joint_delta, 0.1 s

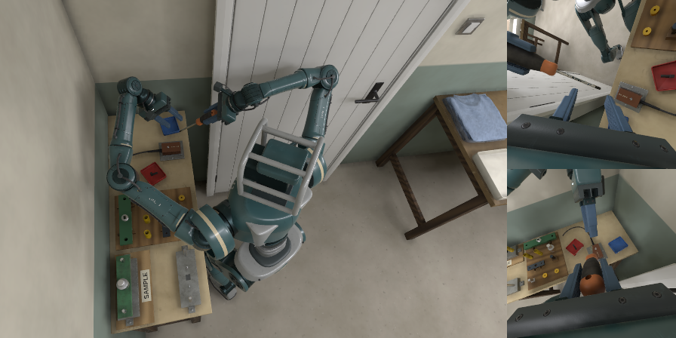R joints 134 42 -96 122 -75 57 34, 390 -26 309, 46 51 -73, 78 -62 5, 33. L joints 100 23 -80 63 132 -104 24, 478 64 249, -42 -46 -78, 33 72 -61, 50. Torso joints 341. Base. Camera -178 415 1307, 27 -39 -88, -63 -76 15

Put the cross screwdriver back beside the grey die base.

R497523510522492494452467 L495490556518490487264500 T501 B500500500
